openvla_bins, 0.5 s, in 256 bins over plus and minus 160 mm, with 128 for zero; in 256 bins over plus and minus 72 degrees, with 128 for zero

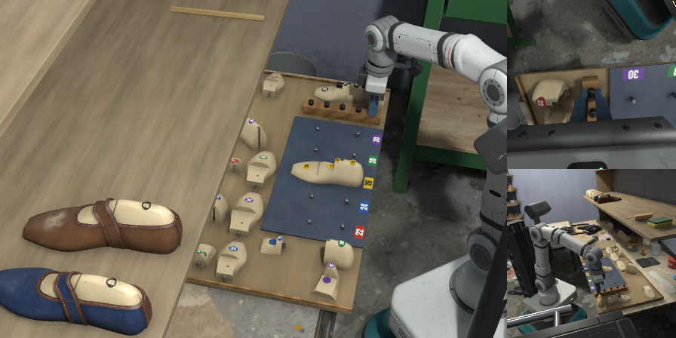R 297 -149 1932, -1 72 70, -22 68 -70, 11. Base. Camera 1293, 0 -72 -70

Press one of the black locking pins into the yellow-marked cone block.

123 94 83 128 128 128 0 128 128 128
